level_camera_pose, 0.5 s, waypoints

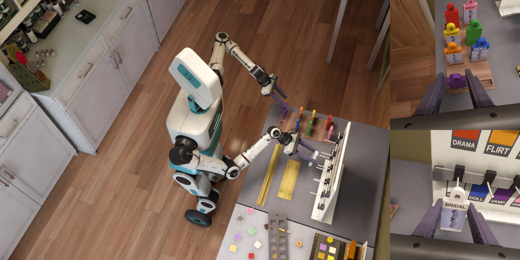R 408 1762 927, 80 51 -33, -38 -1 -93, 51. L 296 1740 1296, 60 77 -23, -37 1 -93, 44. Base. Camera 1897, -11 83 54, 99 13 0
R602940482580551467462499407051 L574935574560577477463501407044 B500500500

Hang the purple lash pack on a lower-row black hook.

R607942480580551468463499407048 L576942573559577477462501408044
